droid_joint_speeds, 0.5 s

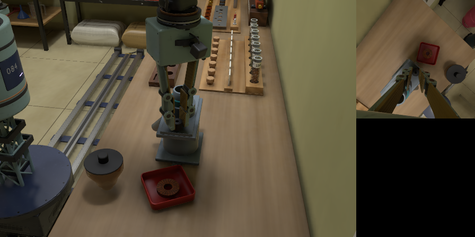R joints 26 48 84 0 48 -150, 832 -390 158, 0 0 -100, -83 -56 0, 23. Torso joints 164. Camera 940 -1075 637, -13 81 -57, 99 16 1

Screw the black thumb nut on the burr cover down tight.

[0.00, 0.00, 0.00, 0.01, -0.01, 1.53, 1.00, 0.000]
